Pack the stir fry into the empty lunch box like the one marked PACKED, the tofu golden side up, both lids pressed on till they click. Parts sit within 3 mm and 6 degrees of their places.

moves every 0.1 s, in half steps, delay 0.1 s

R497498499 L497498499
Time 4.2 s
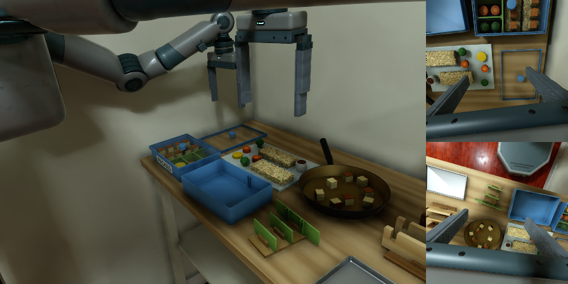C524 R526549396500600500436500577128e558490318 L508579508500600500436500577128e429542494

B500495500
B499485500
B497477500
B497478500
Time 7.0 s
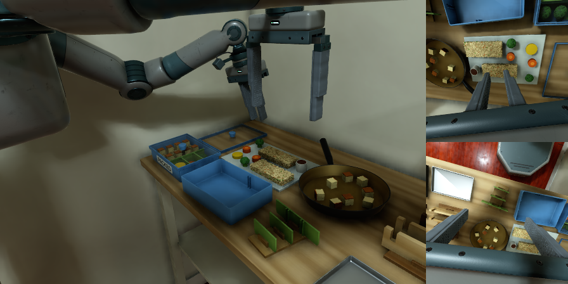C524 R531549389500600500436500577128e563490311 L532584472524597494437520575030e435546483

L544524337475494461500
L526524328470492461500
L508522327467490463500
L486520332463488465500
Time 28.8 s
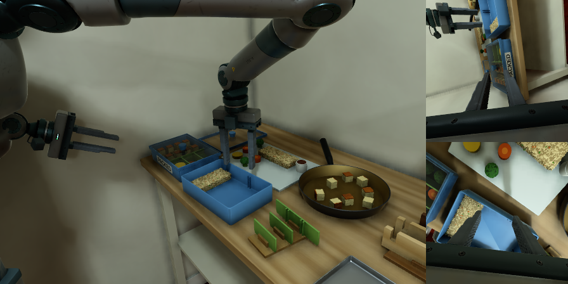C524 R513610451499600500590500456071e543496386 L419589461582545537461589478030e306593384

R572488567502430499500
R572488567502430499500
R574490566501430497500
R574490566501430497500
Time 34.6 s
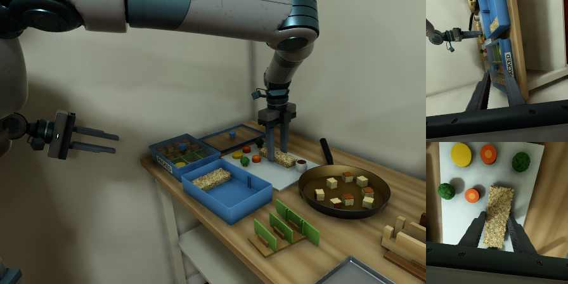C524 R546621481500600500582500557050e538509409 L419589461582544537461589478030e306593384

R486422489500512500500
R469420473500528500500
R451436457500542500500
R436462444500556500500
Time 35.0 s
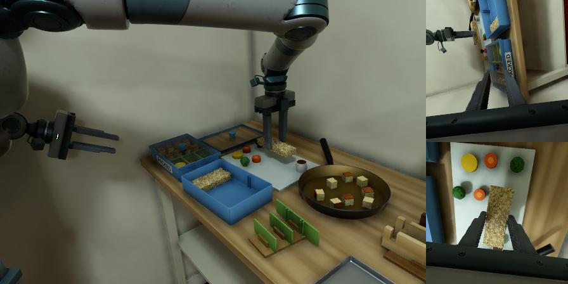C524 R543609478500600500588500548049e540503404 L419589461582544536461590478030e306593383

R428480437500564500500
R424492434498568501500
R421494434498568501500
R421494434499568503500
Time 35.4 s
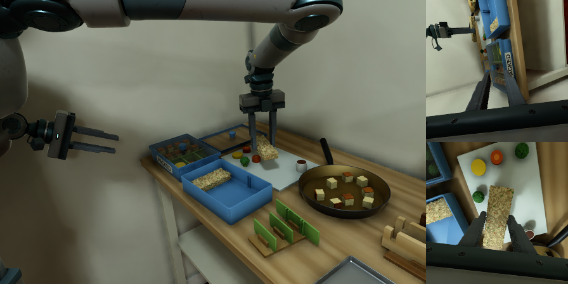C524 R530606468500600500599500512049e543498394 L419589461582544536461590478030e306593384

R421494434501568502500
R423494433501568502500
R421494434500568500500
R422494435498568501500
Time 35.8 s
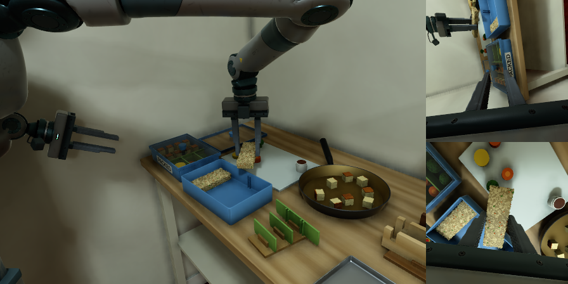C524 R517605456500600501596500471049e543496388 L419589461582544536461590478030e306593384

R422494435498568501500
R425496436501568502500
R428502437501564502500
R443512450500552500500
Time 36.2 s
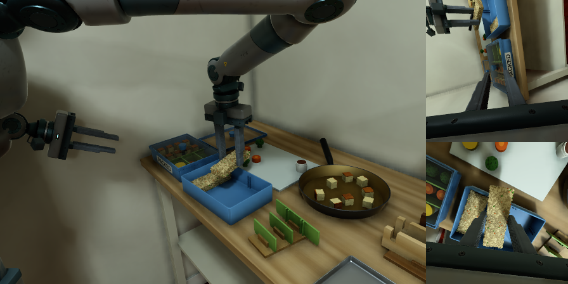C524 R504605445500600501576500435049e544494384 L419589461582544536461589478030e306593384

R458520464498536501500
R478518482
hold
R496500495500502500500
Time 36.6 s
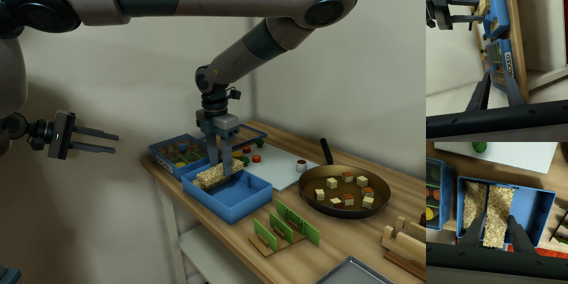C524 R497608440500600500561500421049e544496384 L419589461582544536461589478030e306593384

hold
R498496496
hold
hold
hold
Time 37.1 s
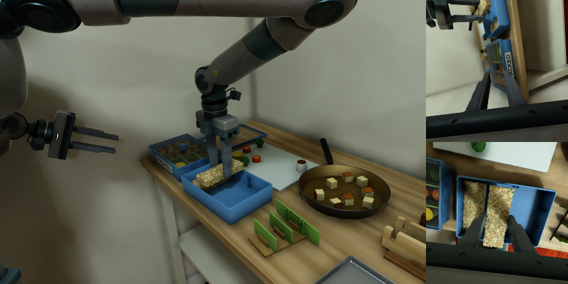C524 R497608439500600500561500420049e544496384 L419589461582544537461590478030e306593384

hold
R497510499
R498524501
R498534501
R498534501
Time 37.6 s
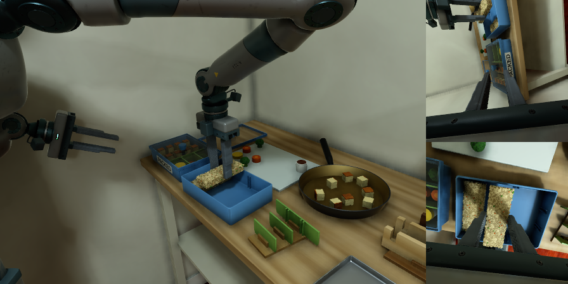C524 R497610440500600500561500420049e543497385 L419589461582544537461590478030e306593384

R501526497502496499500
R502518495502492499500
R503512492500490500500
R502510490500490500500
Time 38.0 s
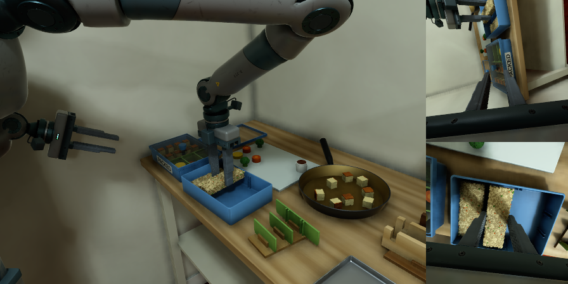C524 R498616440500600501562500422049e543499387 L419589461582545536461589478030e306593384

R500514491e499502507
R499520494e499504512
R499522498
R499522498
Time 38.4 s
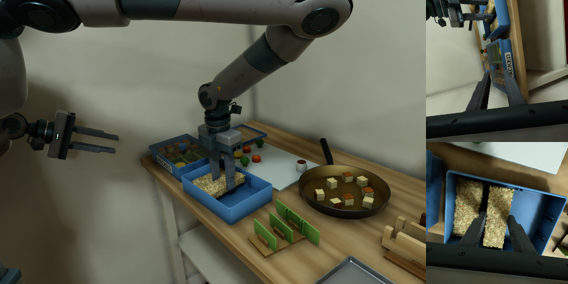C524 R498619438500600501566501425049e543500388 L419589461582544537461589478030e306593384

R499516498
R497512499
hold
hold
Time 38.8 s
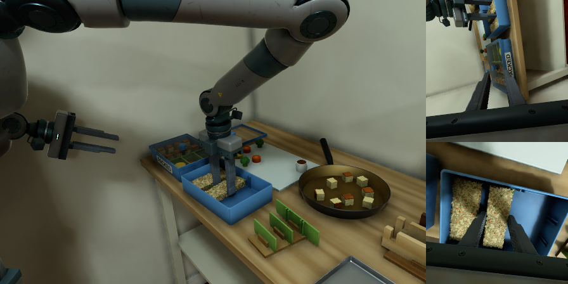C524 R498623438500600501566500425049e543502390 L419589461582544537461589478030e306593384

hold
R499498498500500500510
hold
hold
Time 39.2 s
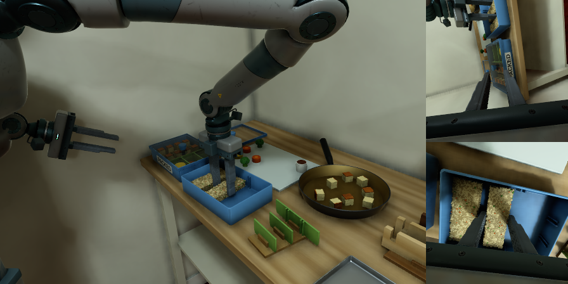C524 R498623439500600501566500425060e543502390 L419589461582544537461590478030e306593384

hold
R496494497
R498476496
R497458490
R500446458500502500500
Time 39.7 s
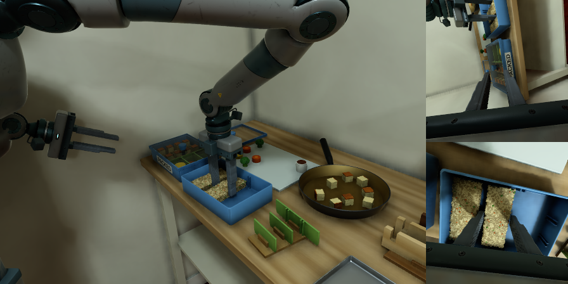C524 R498622438500600500566500425059e543501389 L419589461582544536461589478030e306593384

R499450420500506500497
R501466391500510500500
R500486385500510500497
R501512411498508501500
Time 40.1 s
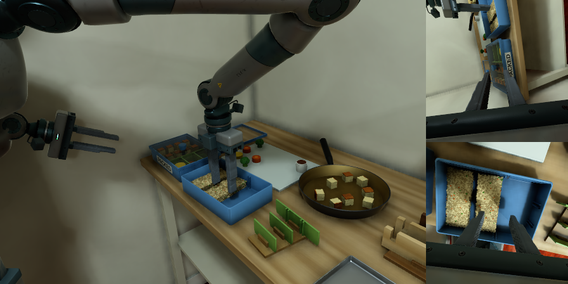C524 R499614427500600501563500423057e544493379 L419589461582544536461590478030e306593384

R500532445498504501497
R499530476
R497516490500500500497
R498502496500500500500
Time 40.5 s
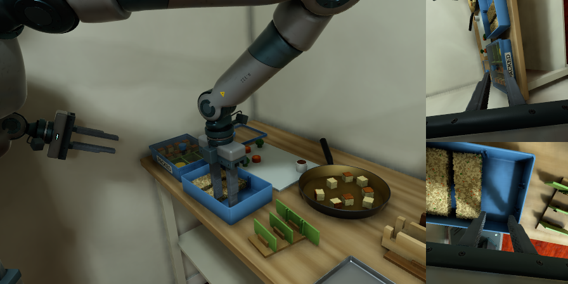C524 R499618416500600500561500420050e544491375 L419589461582544537461589478030e306593384

R496498497
hold
hold
hold
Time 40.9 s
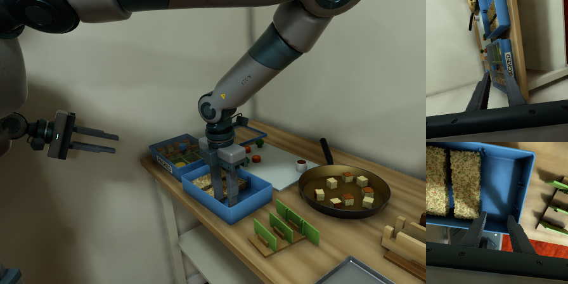C524 R499619415500600500561500420048e544491375 L419589461582544537461590478030e306593384

hold
hold
R499512498
R497526499
R495530503
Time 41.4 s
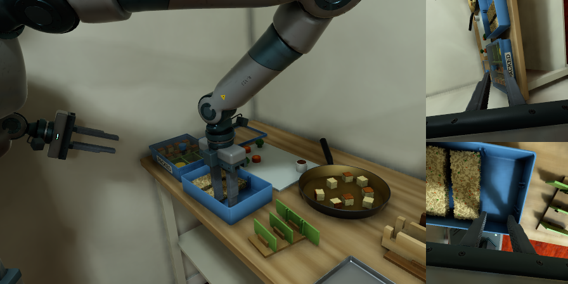C524 R499620415500600500561500420048e544491376 L419589461582544537461590478030e306593384

R491522509
R488510512
R486504513
R491500509
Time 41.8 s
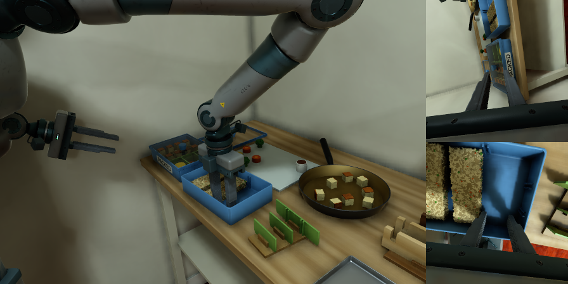C524 R498624417500600500561500421047e544495379 L419589461582544537461589478030e306593384

R494498505
hold
hold
hold
R500486496
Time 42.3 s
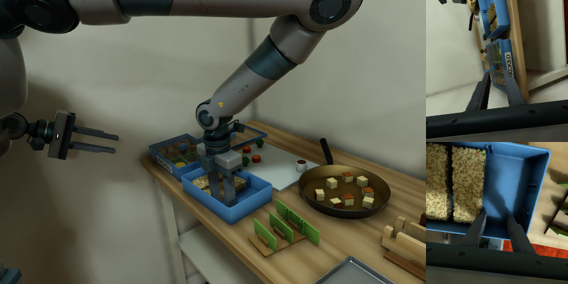C524 R497624418500600500561500421047e544496380 L419589461582544537461589478030e306593384

R503472496
R505446506
R509430524
R521434561
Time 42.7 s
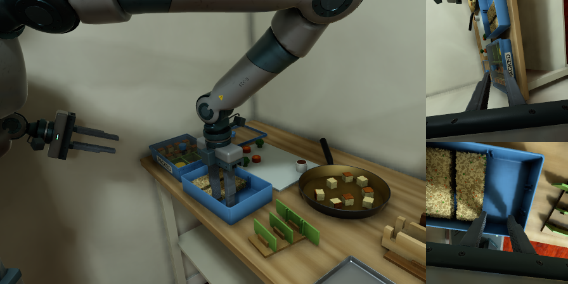C524 R498618419500600500561500420048e544494378 L419589461582544537461590478030e306593384

R532452598500500500497
R542472629
R548482641
R550486645
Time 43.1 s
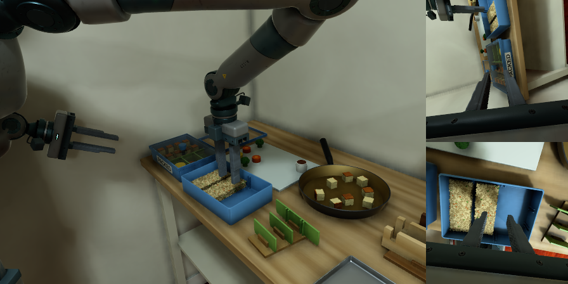C524 R504610436500600500561500420045e544492379 L419589461582544537461589478030e306593384

R549486643e493532579
R545488640e490530585
R545490634e485530589
R537504609e485532574
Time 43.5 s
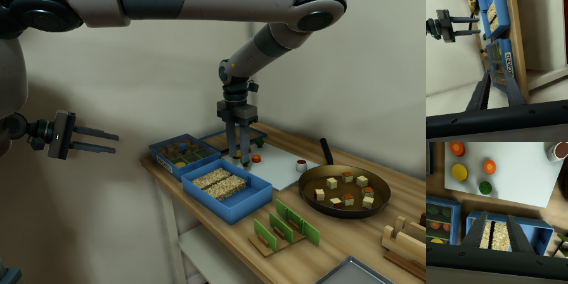C524 R513609462499600500561500420045e543498392 L419589461582544537461589478030e306593384

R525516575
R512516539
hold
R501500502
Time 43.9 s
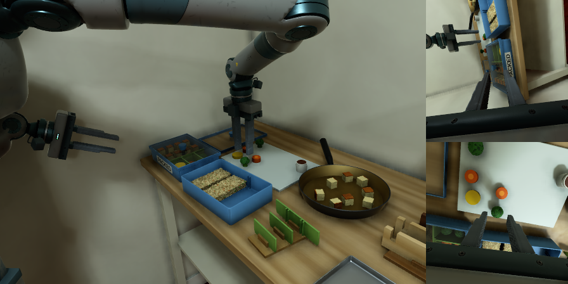C524 R517611475499600500561500420045e540503403 L419589461582545536461589478030e306593383

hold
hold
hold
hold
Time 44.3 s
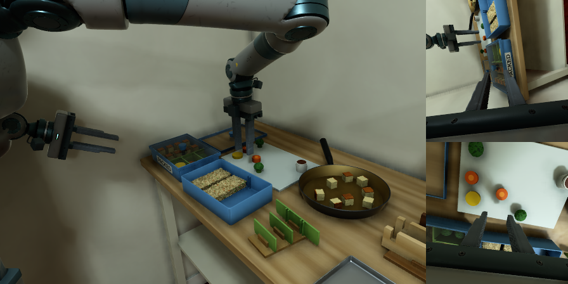C524 R517611475500600500561500420045e540503403 L419589460582544537461589478030e306593383

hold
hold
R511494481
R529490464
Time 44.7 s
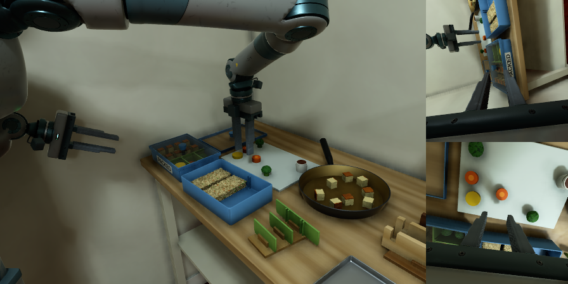C524 R517611475500600500561500420045e540503403 L419589461582544537461589478030e306593383

R548484439
R560484427
R556496431
R540510450
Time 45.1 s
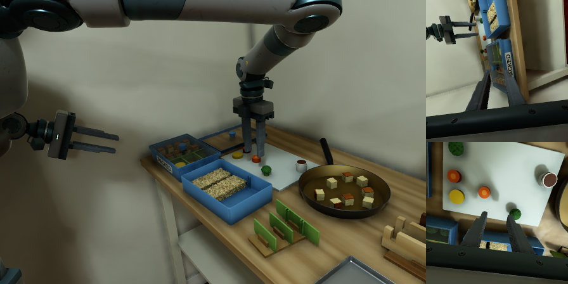C524 R526609465500600500561500420045e542499395 L419589460582544536461590478030e306593383

R520512473
hold
hold
R499498498
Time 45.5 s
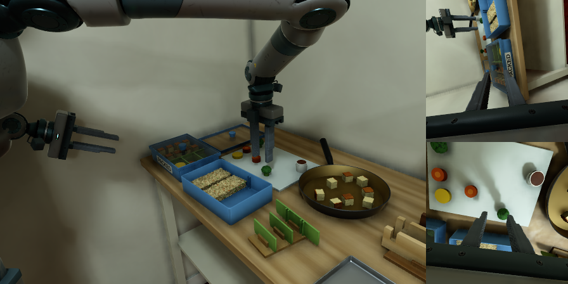C524 R530611460500600500561500421045e543497390 L419589461582544536461589478030e306593384

hold
hold
R506508486
R513518476
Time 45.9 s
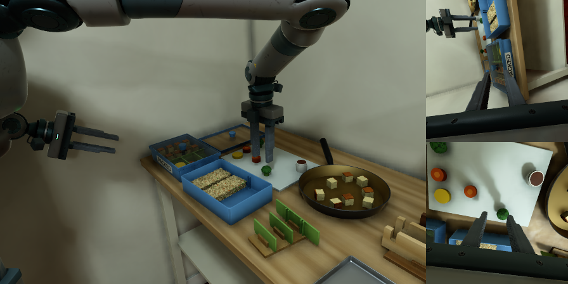C524 R530611460500600500561500420045e543497390 L419589461582544537461589478030e306593384

R513530476
R506536486
R500538496
R499536498
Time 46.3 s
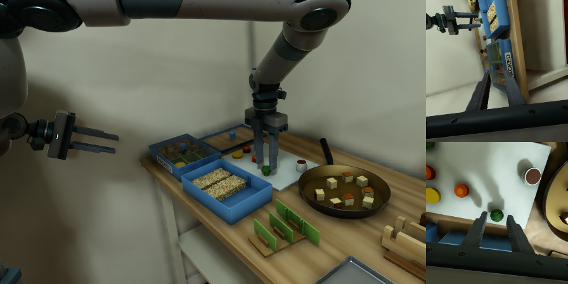C524 R532617457500600500561500420045e543498389 L419589460582544537461589478030e306593384

R498524496
hold
hold
hold
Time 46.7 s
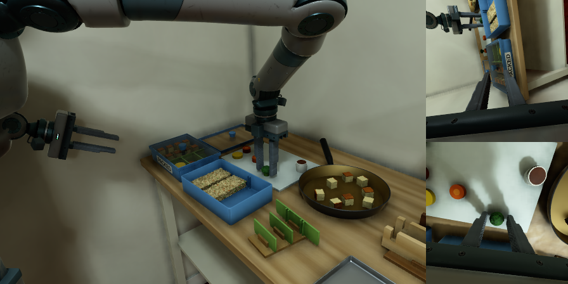C524 R532621457500600500561500420045e543500391 L419589461582544537461589478030e306593384

R497498499499500498497
hold
R497498499500500500497
R499496498
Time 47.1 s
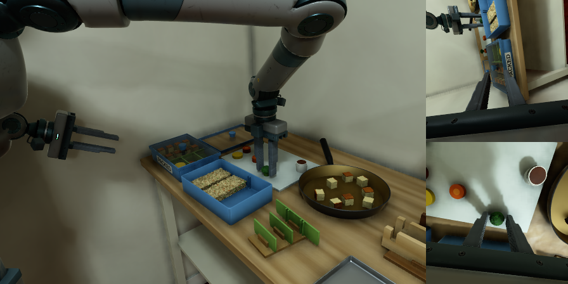C524 R532621457500600500561500421038e543500391 L419589461582544537461589478030e306593384

R499496498500500500497
hold
R497498499500500500497
hold
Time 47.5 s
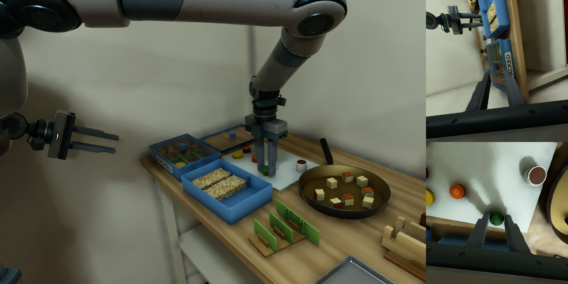C524 R532621457500600500561500421033e543500391 L419589461582544537461589478030e306593384

R499498498500500500497
hold
R499498498500500500497
R497498499502500499497
R497498499502500499497
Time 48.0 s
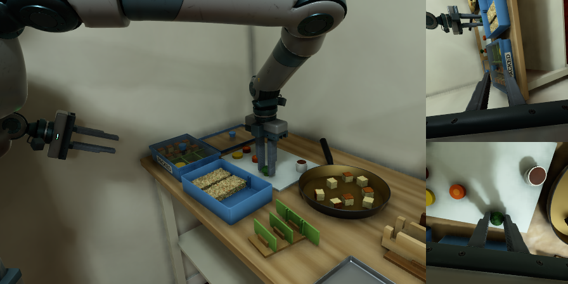C524 R532621457500600500561500421031e543500391 L419589461582544537461589478030e306593384

hold
R498498496500500500497
hold
R498494496
R495476494
R489452487
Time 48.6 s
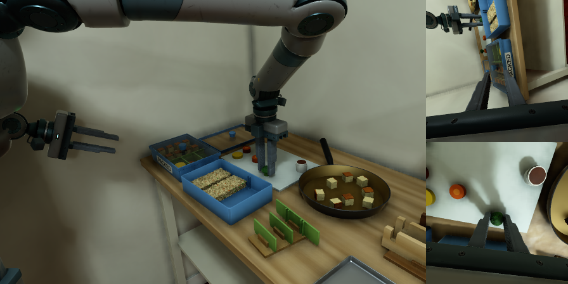C524 R532621457500600500561500421031e543500391 L419589461582544537461589478030e306593384

R470432461
R451424430
R433426403
R427440395
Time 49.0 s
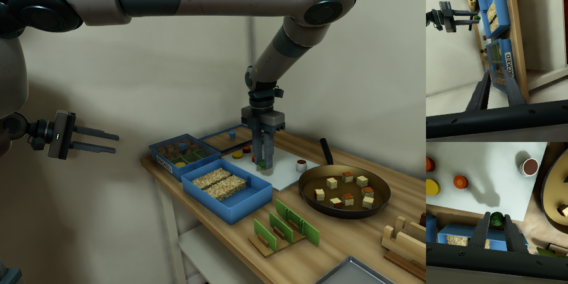C524 R528612451500600500561500421031e544494384 L419589461582544536461590478030e306593384

R440476413
R458512440
R477524471
R489516487
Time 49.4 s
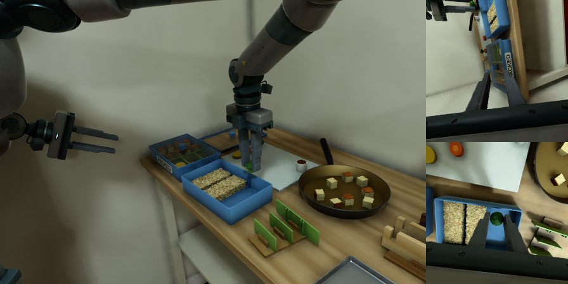C524 R518606436501600501561500421031e544487373 L419589460582544537461590478030e306593384

hold
hold
hold
hold
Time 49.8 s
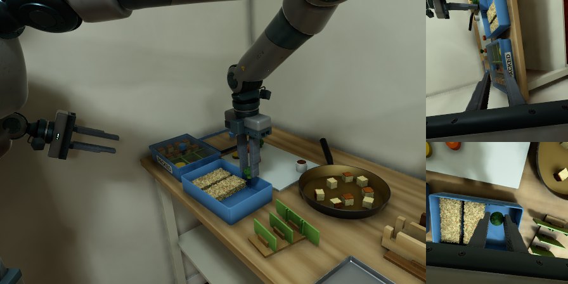C524 R517608434500600500561500421031e544487374 L419589461582544536461589478030e306593384

hold
hold
hold
R499498498505500493500
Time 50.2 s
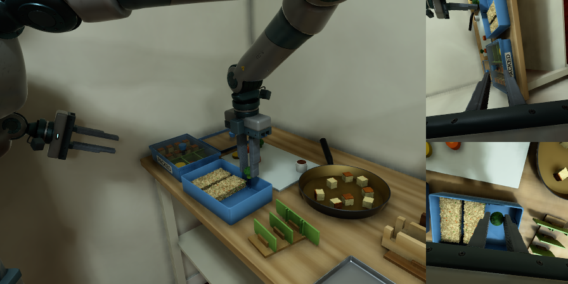C524 R517608434500600500561500421031e544487374 L419589461582544536461589478030e306593384

R500498500512500483500
R500498500516500479500
R500500500518500478500
R499514498514500482500
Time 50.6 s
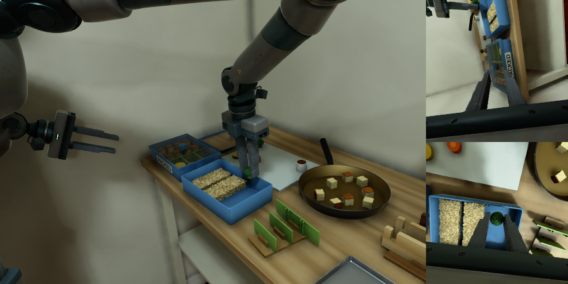C524 R517608434507600506561500420031e544487373 L419589461582544537461590478030e306593384

R497532499510500489500
R498548501
R497556499501500497500
R498550501
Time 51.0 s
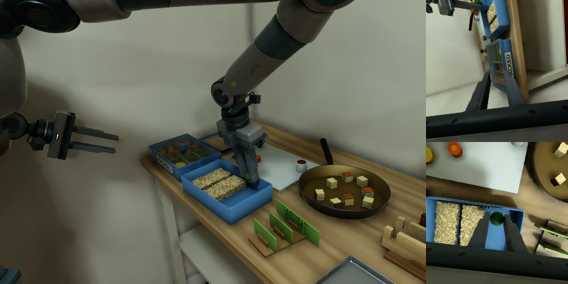C524 R517613435515598512561500420031e544490376 L419589461582544537461589478030e306593384

R495540503
R496522502
R496510500
hold
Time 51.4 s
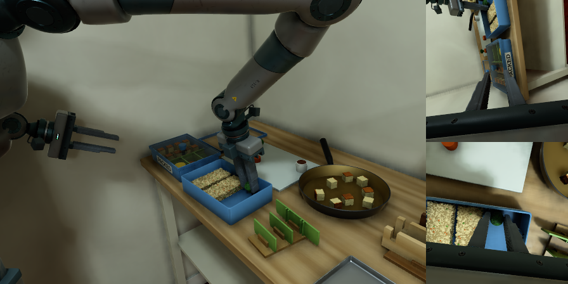C524 R517621435516598512561500420031e544495380 L419589461582544537461589478030e306593384

hold
hold
R497496499500500500505
hold
hold
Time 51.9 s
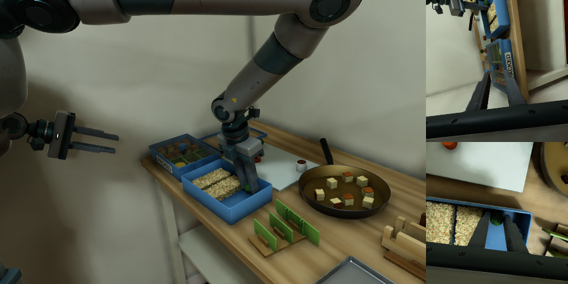C524 R517622435516598512561500420036e544495381 L419589461582544537461589478030e306593384

hold
R499494498
R499476498
R499452498
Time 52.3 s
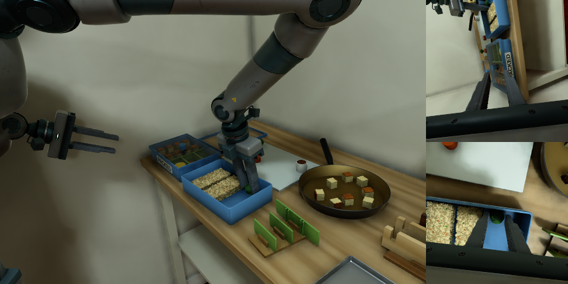C524 R517621435516598512561500420036e544495380 L419589461582544537461589478030e306593384

R499424498
R499408503
R502402523500494500500
R509410551499490503507
